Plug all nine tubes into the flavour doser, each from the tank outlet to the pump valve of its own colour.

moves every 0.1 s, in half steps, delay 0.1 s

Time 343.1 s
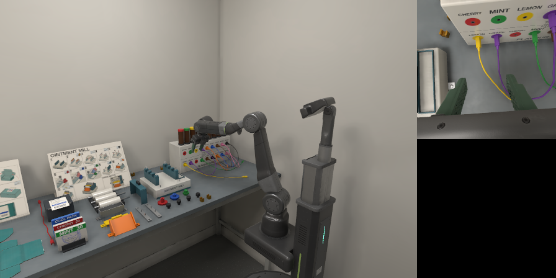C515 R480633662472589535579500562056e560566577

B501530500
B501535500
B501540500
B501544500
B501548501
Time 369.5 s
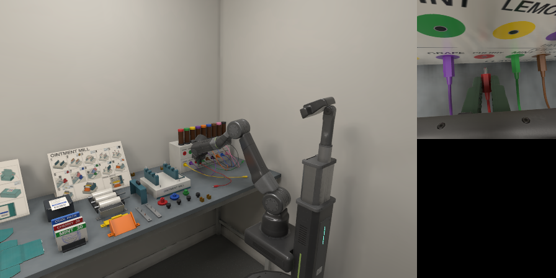C515 R484666692494585552575469559012e543579597

R484496521501500501500
R483496522
R481498527
R478500529
R480500528
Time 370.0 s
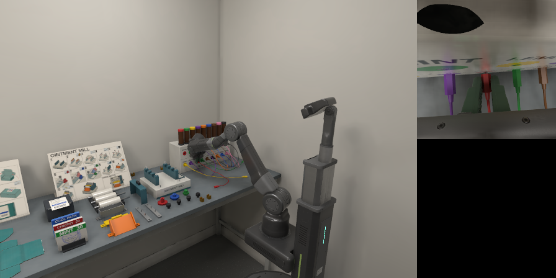C515 R481666695496586551575469558012e539584601

R484498521
R494498508504498504500
R503498497
R504498496
hold
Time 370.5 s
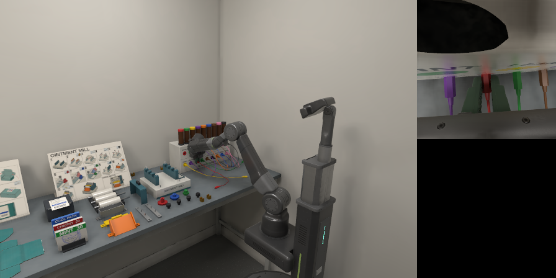C515 R480666696495586551575469558012e539584601

hold
hold
hold
R504496496
R504496493
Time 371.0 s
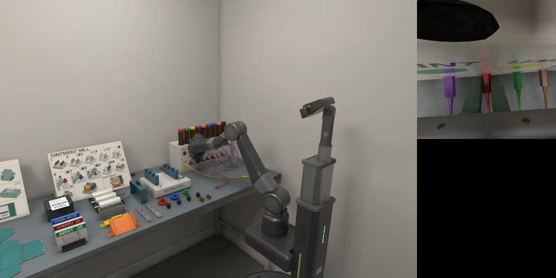C515 R480666696495585552575469558012e540583600

R506496492
hold
hold
R506494492499500499512
hold
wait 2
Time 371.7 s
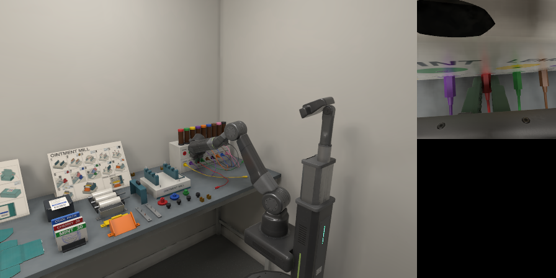C515 R481666696494585552575469559019e540583600

R503496497
R510478490
R517460478499496501500
R522460465497482503500
R525470457496470504500
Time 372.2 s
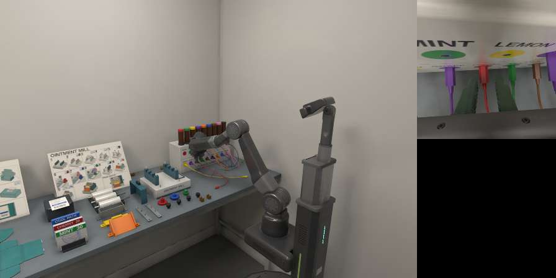C515 R483661692494586551574470560024e543579597

R526480449496466504500
R526488447496466504500
R525492445494466506500
R524494444493466504500
R525496442493466504500
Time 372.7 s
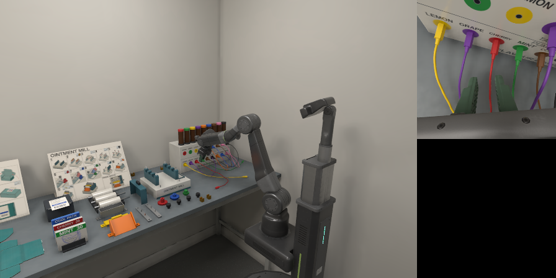C515 R490656677473587542551476583024e560568585

R525498442494466503500
R525500442494466503500
R526500441493464501500
R526500441493464501500
R526502441493466501500
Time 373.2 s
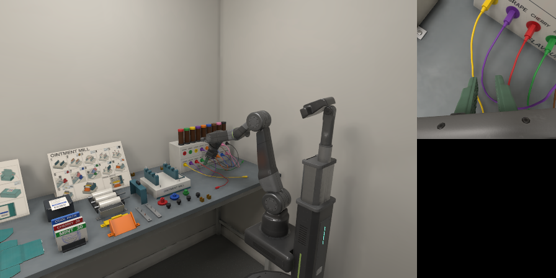C515 R496656663461588527524482595024e568564579

R526502441492466500500
R528502440492466500500
R526506441492466500500
R528508442493464498500
R528510442493464498500
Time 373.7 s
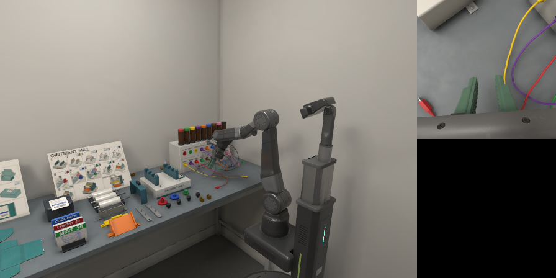C515 R503657646455589507492489599024e576562573

R529512441493466498500
R528514442493466498500
R526518444493466498500
R528522445493466496500
R529524447493466496500
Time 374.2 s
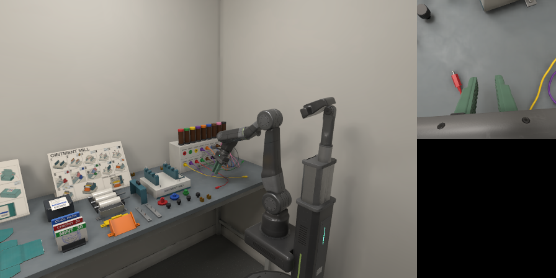C515 R512661629458589484456495590024e579561570

R526530449494468497500
R523528458494476497500
R513516476497488497500
R504504493500496500500
hold
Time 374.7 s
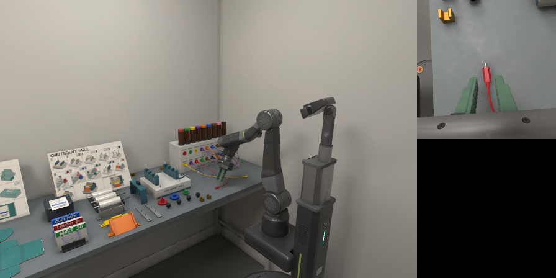C515 R517668619465589472438500579024e579561571

hold
hold
hold
R499500501
R497502503
hold
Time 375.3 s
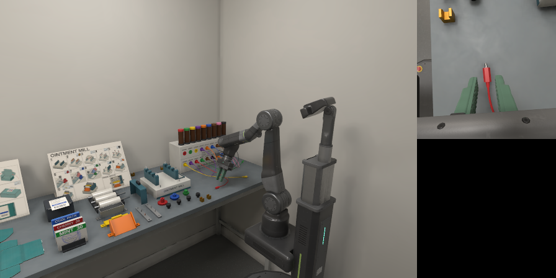C515 R517668619465589472438500579024e579561571

hold
hold
R496522493500498500500
R490544487500496500500
R490546490500496500500
R494536494
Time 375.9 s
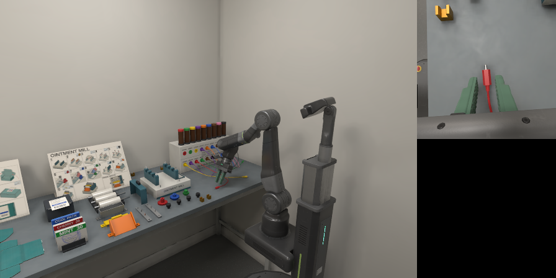C515 R515673618465589472437500578024e576562573

R497524497
R500516497
R501508499
hold
R501500499500500500476
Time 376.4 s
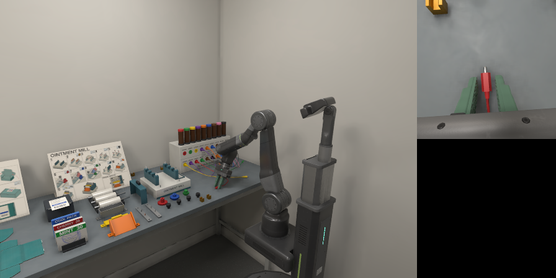C515 R514679617465589471436500577024e572563577

hold
hold
hold
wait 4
R490472510500510500500
R481442521500522500500
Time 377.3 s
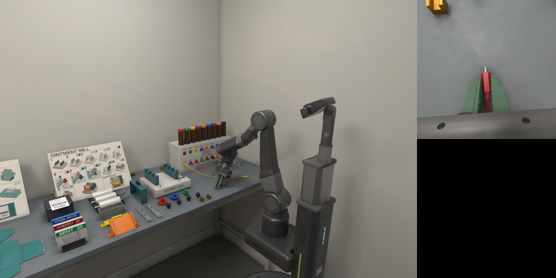C515 R514679617465589471437500578012e573563575

R478432524500530500500
R478436524500534500500
R478440524500536500500
R476440524499536501500
R476442526500536500500
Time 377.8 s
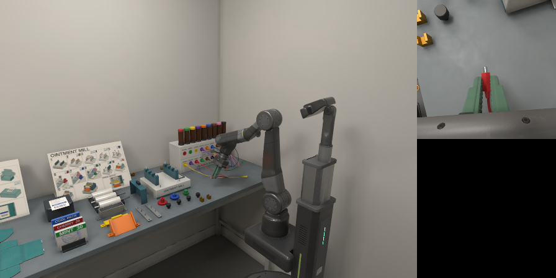C515 R509663624459589482461500592011e579561569

R473444529500536500500
R470448532501536501500
R468452536501536501500
R464456540500536500500
R461462543500536500500
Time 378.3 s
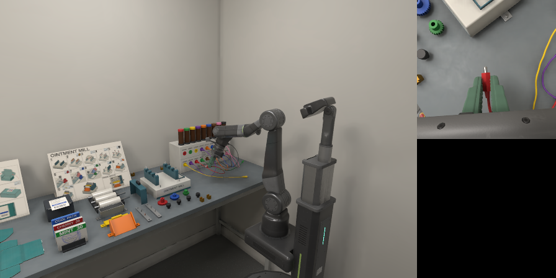C515 R500648632455589497494500600011e581561566

R460470545501536501500
R458476546501536501500
R455482549500536500500
R455488549500536500500
R457492550501536501500
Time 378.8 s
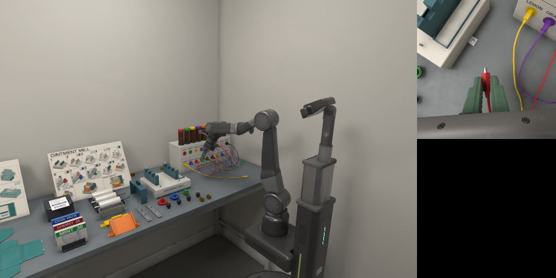C515 R489640645457589513529500596011e574562571

R458494552501536501500
R458500552500536500500
R458504552500536500500
R460508550501536501500
R461514549501536501500
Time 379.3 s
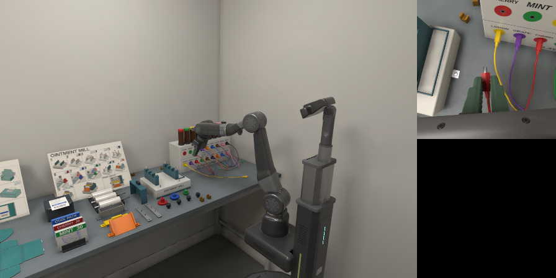C515 R475640661465589528563500578011e557568581

R464520549501532501500
R468524545500526500500
R483516525500514500500
R496504507
R504496499501500501500
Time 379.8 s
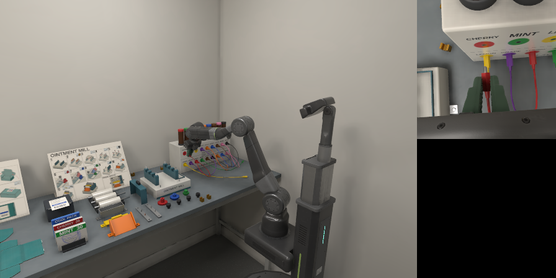C515 R467645672472590535579500562011e548574587

hold
hold
R491498514
R481496529
R480498531
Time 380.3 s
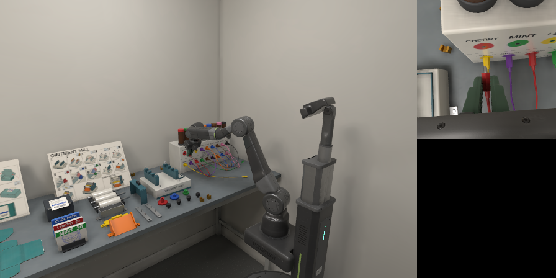C515 R466644673472589535579500562011e547574588

R483498522
R484498521
R483498522
R481498527
R477498531504500504500
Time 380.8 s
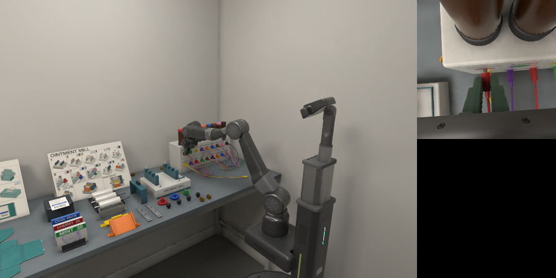C515 R462644679473590534579500562011e541579594

R478500529511500509500
R485502522515500513500
R485502522518500516500
R485504522517500514500
R486502520508500506500
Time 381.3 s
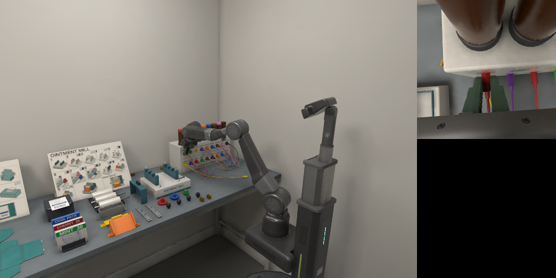C515 R461644680471588537579500562011e541579594

R486500520497500497500
R487500521492500494500
R487498521492500494500
R487498521503500503500
R487500521515500513500
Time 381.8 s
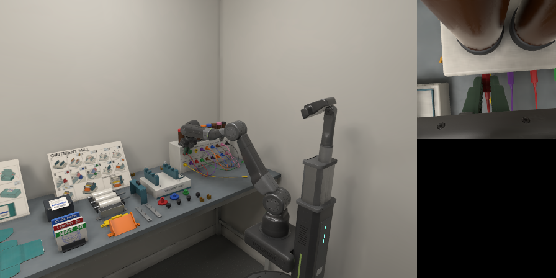C515 R461644680476592530579500562011e538582596

R487500521515500513500
R486500520511500509500
hold
hold
R497500508504500504500
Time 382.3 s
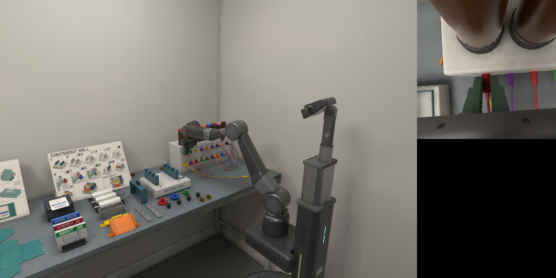C515 R461644680473590534579500562011e539581595

R504498499503500503500
R506498497
R506498497
R506498497500500500500
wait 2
R506498497500500500513
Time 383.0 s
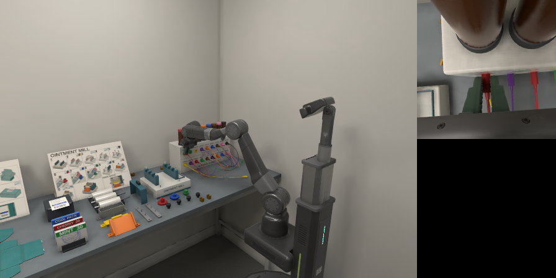C515 R461644680472590535579500562011e541579594

hold
hold
hold
hold
hold
R501496499
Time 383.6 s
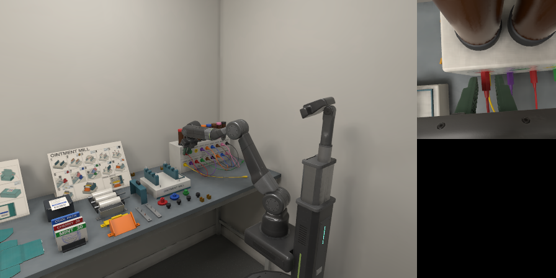C515 R461644680472590535579500562024e541579594

R507478490
R517460480500504500500
R533460474500516500500
R544470474500528500500
R553482477500534500500
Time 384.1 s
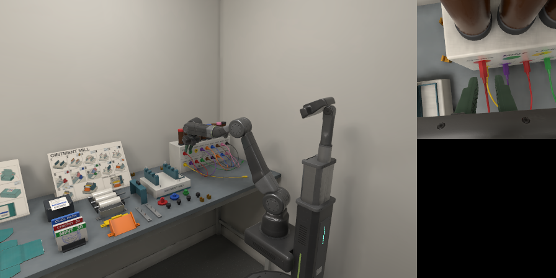C515 R467637675477590538585500552024e547575588

R560492481500536500500
R562500487500536500500
R564502488500536500500
R564504488500536500500
R562506490500536500500
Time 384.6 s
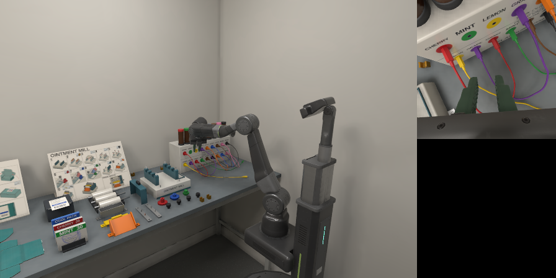C515 R482636671489590543597501523024e553570583

R564508491500536497500
R564508491500536497500
R564508491500536500500
R564508491500536500500
R562508490500536500500
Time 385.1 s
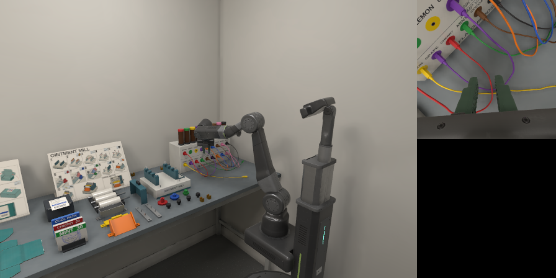C515 R501639669507589544599500485024e561567580

R562508490500536500500
R565508490500536500500
R564510488500536500500
R562510490501534499500
R562510490501534499500
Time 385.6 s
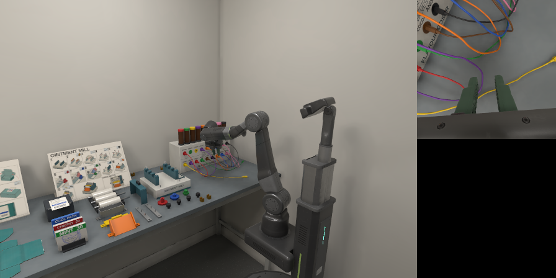C515 R517642667520589540590501455024e565565578

R561512488500536500500
R561514488500536500500
R561518488499536499500
R558520488499536499500
R557522490500536500500
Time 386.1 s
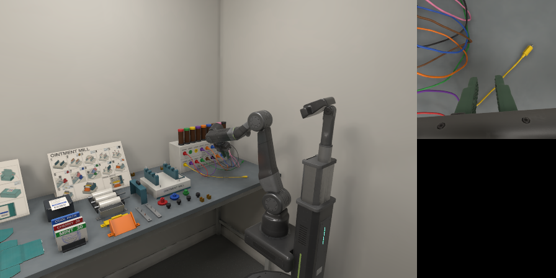C515 R535647663534589530567500425024e569564578

R555524488500536500500
R554528487500536500500
R553532488501536499500
R551532489501534499500
R547534488500534500500
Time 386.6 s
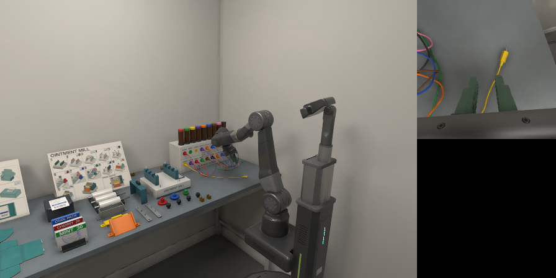C515 R549654661542589519540500408024e570564580

R545538489500536500500
R543542489500536500500
R541542491500532500500
R538540491500528500500
R523524492500516500500
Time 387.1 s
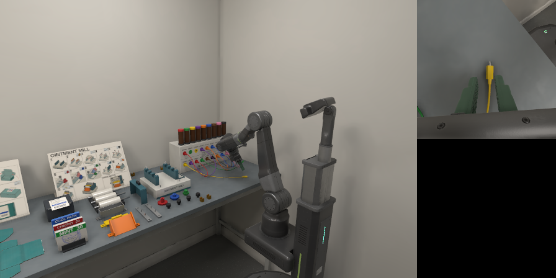C515 R562667658545589503506500400024e569566586

hold
hold
R500498500
R501502499500500500500
R504524499500504500500
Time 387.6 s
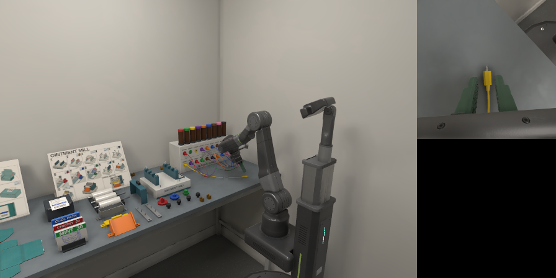C515 R562668658545589502504500400024e569566587

R507544499500506500500
R508544500
R507534499
R504524499500500500500
R503516497
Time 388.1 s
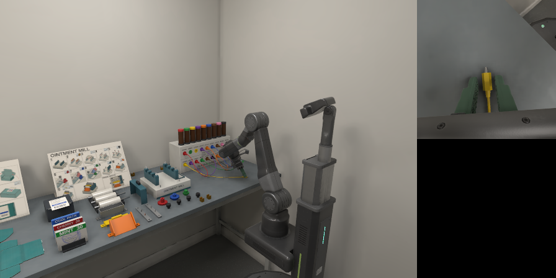C515 R564678658546589501501500400024e566569592

R501508499
hold
R501500499500500500476
hold
hold
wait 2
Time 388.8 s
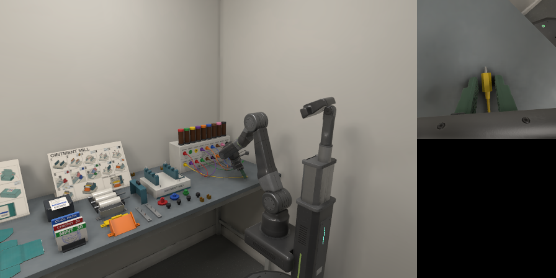C515 R564679658546589501501500400019e566569592

hold
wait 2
R489476503500490500500
R476452507500478500500
R473446509500470500500
R474448511500464500500
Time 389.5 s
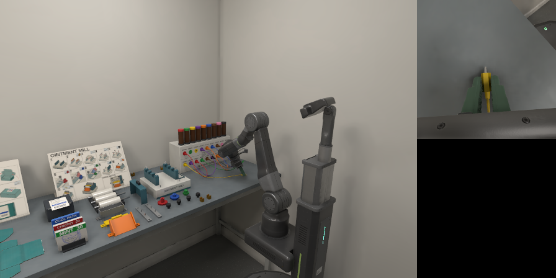C515 R561674659546589504510500400012e567568590

R474450511500462500500
R474452508500462500500
R473454509500464500500
R472454511501464501500
R469456511500462500500
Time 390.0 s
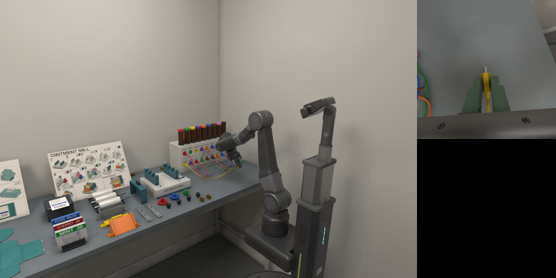C515 R554661662542589520543500410012e571565581

R467456512500462500500
R464460512500464500500
R462462512500464500500
R457466513500462500500
R456470512501462501500
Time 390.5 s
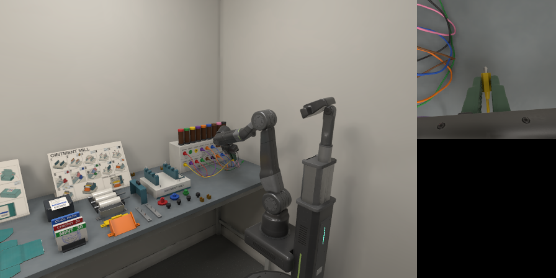C515 R544649665532589533572499431012e573563576

R453472512501464501500
R452474513500464500500
R449478513500464500500
R447482515500462500500
R447486515500462500500
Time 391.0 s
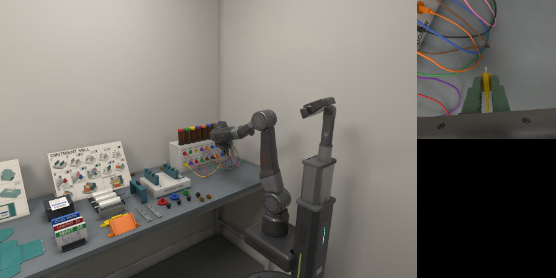C515 R530642669518589542592500461012e573563575

R446490513500464500500
R446490513501464501500
R446492513500462503500
R446494513499462501500
R446496516500464500500
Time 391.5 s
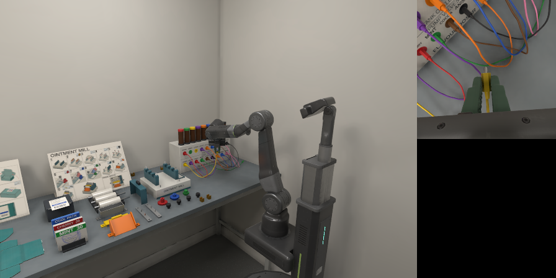C515 R515639673502589546600500496012e569564577

R446498516501464501500
R449500516501462501500
R450502518500462500500
R452504522500464500500
R452510525500464500500
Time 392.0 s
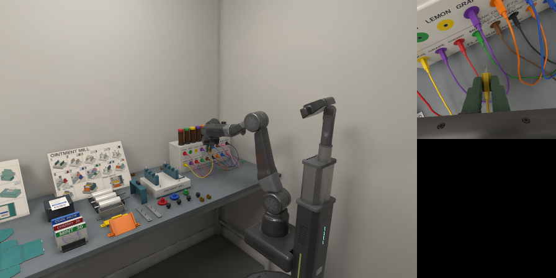C515 R500639678486589544595500532012e564566582

R456514526501464501500
R460518530501466501500
R467520532500472500500
R480514519500486500500
R494504506
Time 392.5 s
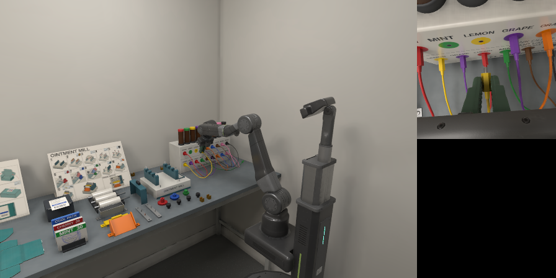C515 R487644687472589536579499561012e555572592

hold
R503498497
hold
hold
hold
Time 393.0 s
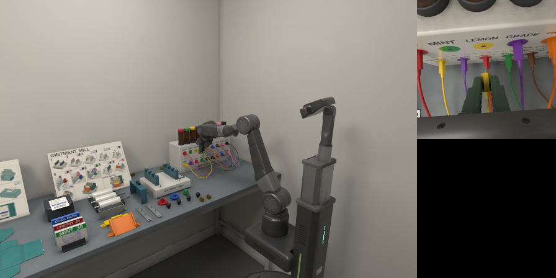C515 R487644687472589537579499561012e555572592

R503498497
hold
hold
hold
R490498513499498501500
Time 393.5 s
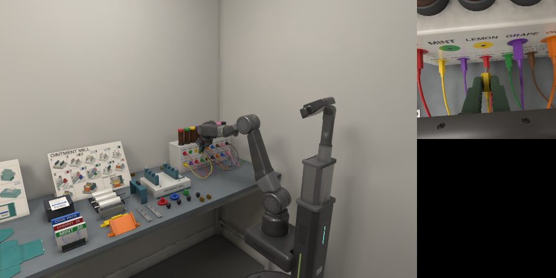C515 R487644687472589537579499561012e556572592

R478498527
R478500529
R483498522
R484496521
R483496522
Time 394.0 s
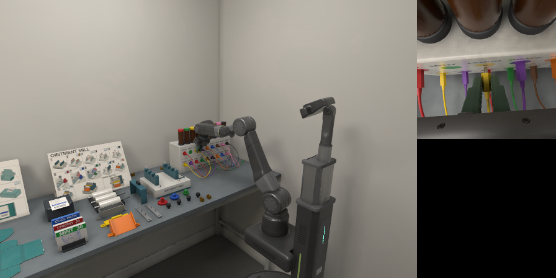C515 R482644694471589536578500562012e551576597

R481498524
R478498529
R481498524
R486498520
R494498508506500506500
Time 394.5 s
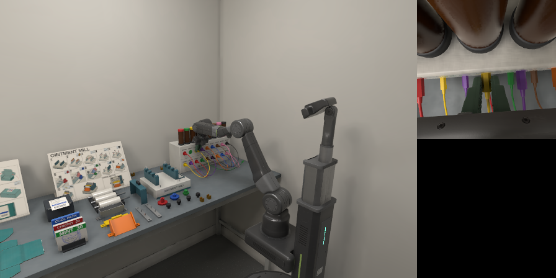C515 R480644695474591533579500562012e548580601

R503498497504500504500
R504498496
R504496496
hold
hold
R503496497500500500512
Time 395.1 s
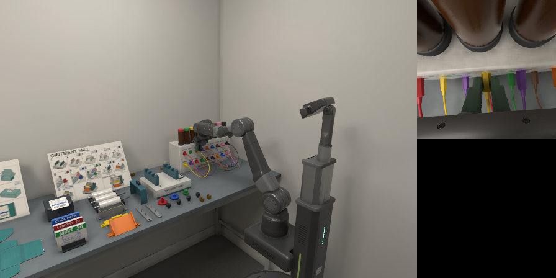C515 R480644695472589535579501562012e549578600

hold
hold
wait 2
R501500499
R504488493
R513468485
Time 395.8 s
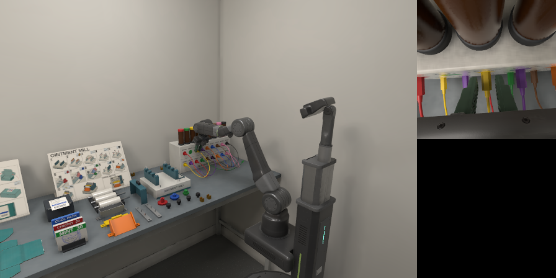C515 R481644695472590535579501562024e549578599

R533456482500506500500
R561456488500520500500
R583468503500528500476
R594482523500530500500
R596494538500532500500
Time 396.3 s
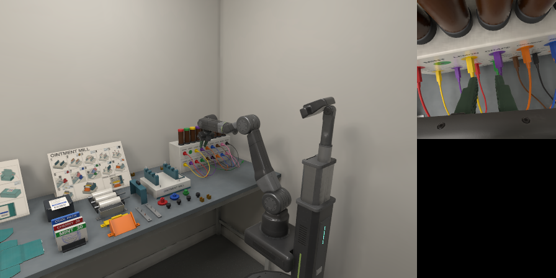C515 R493635693477589538586501551024e557572594

R595500544500532500500
R594502545501532499500
R595502547501532499500
R593502547500532500500
R594502548500532500500
